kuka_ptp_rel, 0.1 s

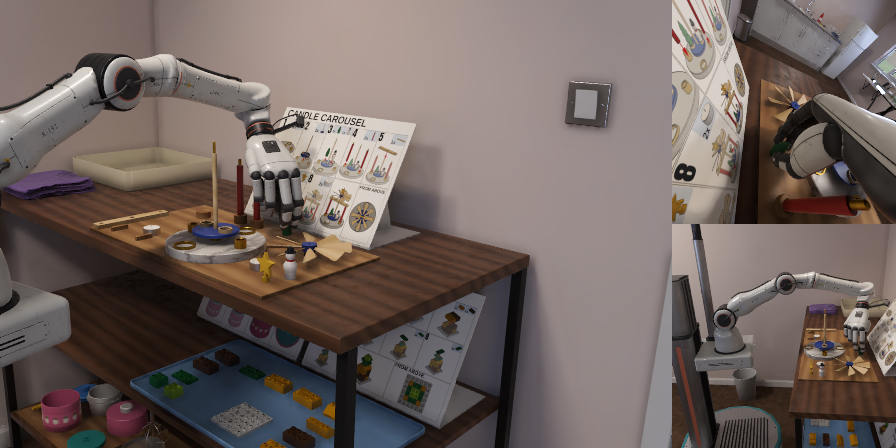R joints 2 57 47 -74 119 88, 732 -162 46, 3 -7 -100, -60 -80 4, 12, tips 22 49 176, 34 84 178, 9 82 178, -14 58 86, -30 57 78. Torso joints 473. Base. Camera -521 -1034 456, 83 49 -27, 51 -86 3

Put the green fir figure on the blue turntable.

PTP_REL {A1 -0.01, A2 -0.19, A3 -0.07, A4 -0.20, A5 0.32, A6 -0.31}
GRIP(0.0)
SET_ring({ring_x -0.4, ring_y 0.3, ring_z -1.9})
SET_little({little_x -0.5, little_y 0.6, little_z -1.6})
